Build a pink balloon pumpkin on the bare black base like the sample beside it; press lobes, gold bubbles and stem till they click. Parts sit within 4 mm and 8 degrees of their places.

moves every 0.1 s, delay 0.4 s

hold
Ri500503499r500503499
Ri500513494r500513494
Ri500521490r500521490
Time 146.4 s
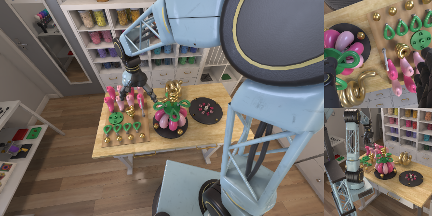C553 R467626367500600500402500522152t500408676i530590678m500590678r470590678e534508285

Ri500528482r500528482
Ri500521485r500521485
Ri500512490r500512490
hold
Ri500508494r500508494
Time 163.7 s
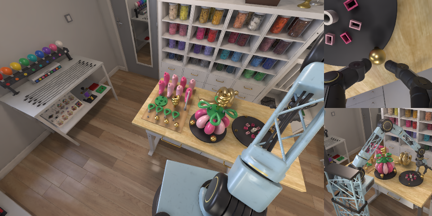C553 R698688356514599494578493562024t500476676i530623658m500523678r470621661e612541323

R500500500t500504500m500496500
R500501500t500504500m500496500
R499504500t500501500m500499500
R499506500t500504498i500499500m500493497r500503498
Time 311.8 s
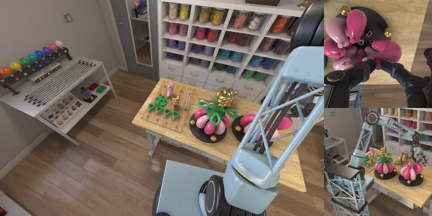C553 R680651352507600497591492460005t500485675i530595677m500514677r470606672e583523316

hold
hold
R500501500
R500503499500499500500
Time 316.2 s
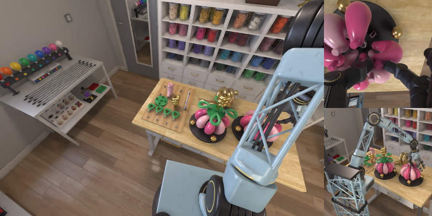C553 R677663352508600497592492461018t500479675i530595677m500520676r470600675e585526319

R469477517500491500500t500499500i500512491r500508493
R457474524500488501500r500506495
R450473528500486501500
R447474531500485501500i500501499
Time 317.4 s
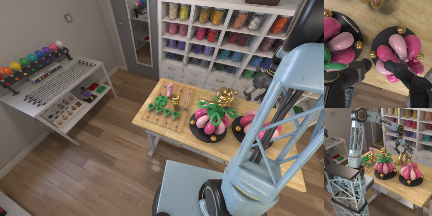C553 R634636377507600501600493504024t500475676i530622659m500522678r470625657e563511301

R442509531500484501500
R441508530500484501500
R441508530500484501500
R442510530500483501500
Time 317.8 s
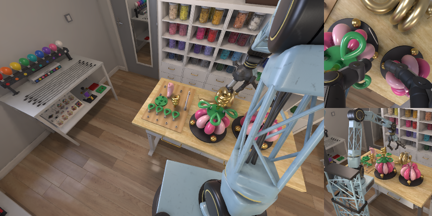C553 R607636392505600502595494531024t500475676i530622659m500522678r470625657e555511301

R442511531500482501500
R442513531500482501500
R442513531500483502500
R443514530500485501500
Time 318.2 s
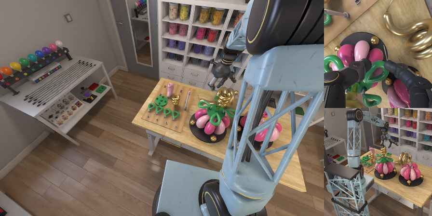C553 R585639403504600502587495550024t500475676i530622659m500522678r470625657e550513305

R444514531500485501500
R443515531500485501500
R443515531500486501500e479522525
R443515531500486501500e478524525
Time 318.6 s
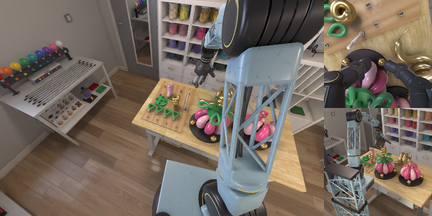C553 R561644415502600502571497570024t500475676i530622659m500522678r470625657e544518313

R444515530500486501500e479525525
R451516527500487501500
R460515522500490501500
R473512515501493501500
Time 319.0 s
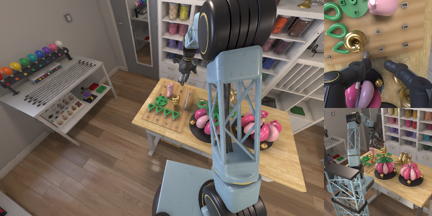C553 R537650428502600501555498584024t500475676i530622659m500522678r470625657e536526323

R484508508501496501500
R494504503
hold
hold
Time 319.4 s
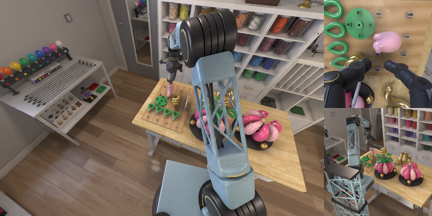C553 R516657439501600501539499592024t500475676i530622659m500522678r470625657e527538334

hold
hold
R500506500
R500512499t500501500i500502498m500498500
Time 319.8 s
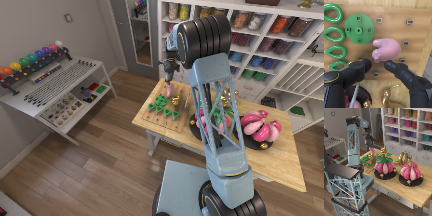C553 R514659440500600501538499593024t500475676i530622659m500522678r470625657e527539335

R500515499t500504500m500495500
R500514499
R500509499t500504500i500503497m500495500
Rt500504500m500495500
Rt500504500m500495500
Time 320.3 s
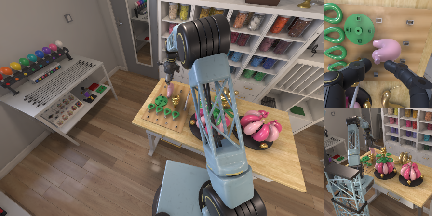C553 R514662440500600501538499593023t500476676i530622660m500521678r470625657e526540336

Rt500504500m500495500
Rt500499500m500499500
Rt500506497i500502498m500489495r500498501
Rt500513495i500499501m500479490r500495504
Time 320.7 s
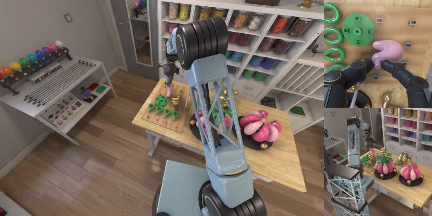C553 R514665440500600501538499593012t500480676i530621660m500516678r470625657e526541337

Rt500519492i500495504m500472485r500492507
Ri500493506r500492506
Ri500492506r500492506
R501499500i500493505r500492506
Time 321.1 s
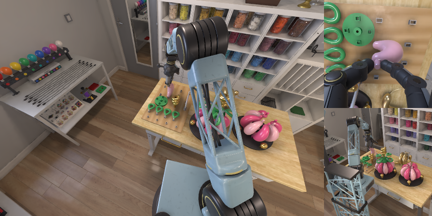C553 R514665440500600501538499593008t500481675i530620661m500513678r470623658e526541337

R501495500i500495503r500492505
R501489500r500492505
R503484499i500501499r500492505
R507480498500501500500r500492505
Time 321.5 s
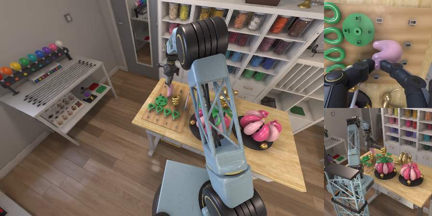C553 R514665440500600501538499593006t500483675i530612668m500512677r470614666e526541337

R519475494500502500500r500492504
R531469491500503500500
R543464487500503500500
R549460486500504499500r500496501
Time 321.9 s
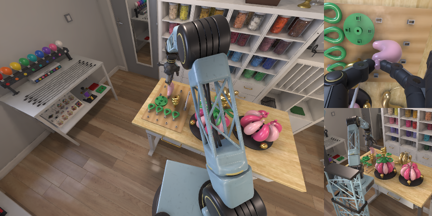C553 R515660440500600502538499593006t500483675i530603673m500512677r470605671e527539335

R552460484500504499500
R553460484500505500500
R554462484500505500500
R555463485500505500500
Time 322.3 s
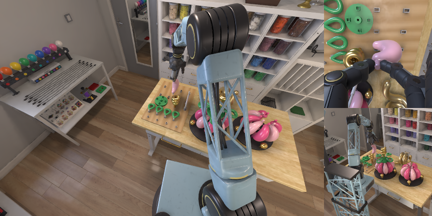C553 R526649436500600502541498591006t500483675i530603673m500512677r470598675e533532330

R555465483500506499500
R556466483500507499500
R558470482500508499500
R560474482500508499500
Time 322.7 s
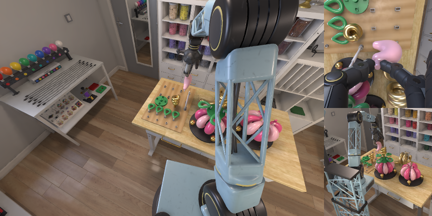C553 R548632430500600503547497588006t500483675i530603673m500512677r470594676e542523320

R561479480500509499500e514493488
R562483479500509499500e513495490
R562488478500509499500
R563492477500509500500
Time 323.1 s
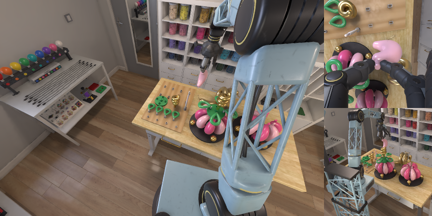C553 R572618423501600504555496583006t500483675i530603673m500512677r470594676e550517311

R563496476500509500500
R563497476500509499500
R562499475500509498500
R562500475500509499500
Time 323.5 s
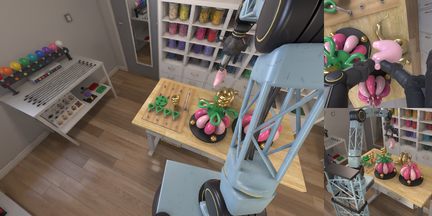C553 R598611415503600504566495575006t500483675i530603673m500512677r470594676e557514307

R562502474500510499500
R563504474500511498500
R561508473501511498500
R560510472501511499500
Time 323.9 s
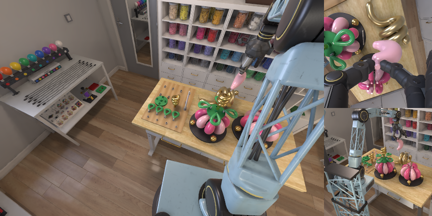C553 R627610404504600504576495565006t500483675i530603673m500512677r470594676e566514305

R560513471500510499500
R559516472500509499500e522510512
R557520472500508499500
R553524471500506499500
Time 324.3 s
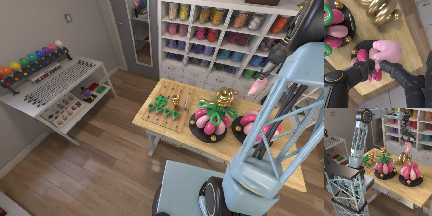C553 R650611394505600504584494554006t500483675i530603673m500512677r470594676e573515306

R546532469500505499500
R535540469501503499500
R517549471501502499500
R501552474
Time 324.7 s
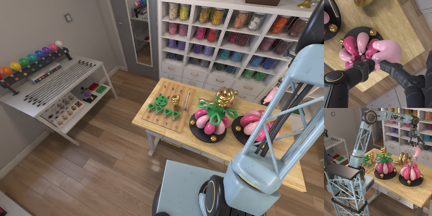C553 R674618382506600503590493542006t500483675i530603673m500512677r470594676e583519311

R488549479500501499500
R482542485
R483529491
R488518494
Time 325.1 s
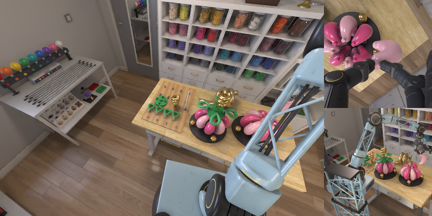C553 R689634370506600503592493538006t500483675i530603673m500512677r470594676e592523313

R494507497
R498502499
hold
hold
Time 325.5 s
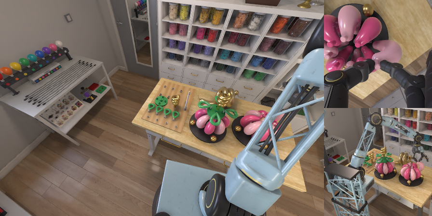C553 R683653363507600503593492537006t500483675i530603673m500512677r470594676e592523313

R499501499
R497502498
R496503498
R496503498
R496503498500500501500
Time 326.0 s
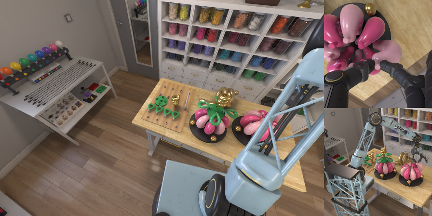C553 R682654362507600503593492537006t500483675i530603673m500512677r470594676e591523313

R496503498
R496503498
R495503498
R495503498
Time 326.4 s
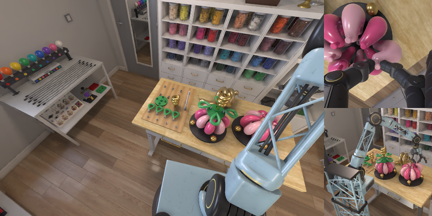C553 R681655362507600503593492537006t500483675i530603673m500512677r470594676e591523313

R496503498500500501500
R496504498
R497504498t500517492m500474487
R498504499
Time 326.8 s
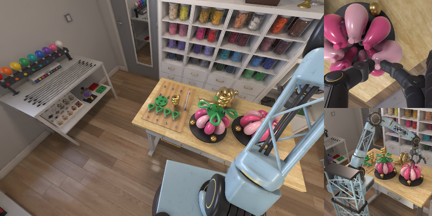C553 R679657361506600503593493537006t500483675i530603673m500512677r470594676e590523312

R499504500
R500505500
R500505500
R500505500
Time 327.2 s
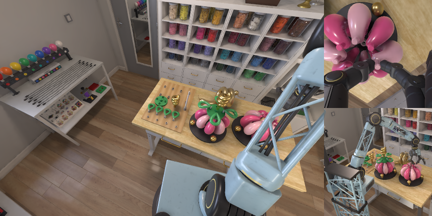C553 R678658360506600503593494537006t500483675i530603673m500512677r470594676e591523312

R500506500
R500506500
R500505500
hold
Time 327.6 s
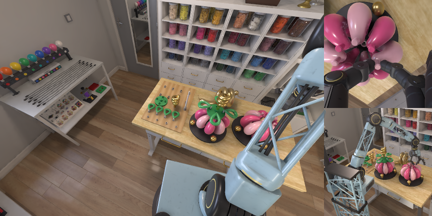C553 R678660360505600503593494537006t500483675i530603673m500513677r470594676e591523313

hold
hold
R500502499
R500505500
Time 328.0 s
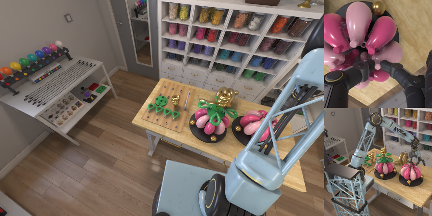C553 R678662360506600503593494537006t500483675i530603673m500513677r470594676e592524314

R500506500
R500508500
R500511500
R500513499t500516493m500473486
R500515499
